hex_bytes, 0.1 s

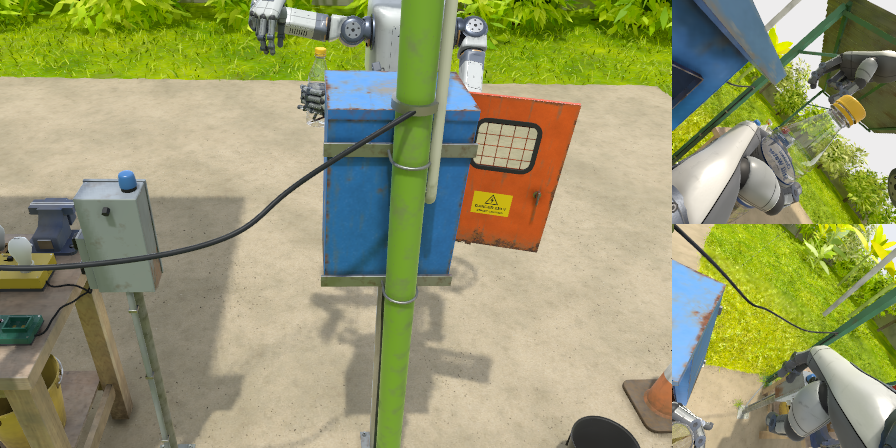R -145 451 1439, 2 100 -2, -35 -2 -94, 49, tips 15 15 124, 24 79 126, 6 79 125, -10 40 66, -21 39 59. L -67 593 1514, -85 -4 52, 51 10 85, 19, tips 17 -21 124, 21 -60 123, 4 -50 125, -12 -57 121, -27 -90 109. Camera 2029, 2 57 82, 100 -3 0

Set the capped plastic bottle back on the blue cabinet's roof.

7A082B80981B80D7187C78008008008008008008008008008008008008008008008BE88E7B07E77F67B6F64800800800800800800800800800800800800800800800
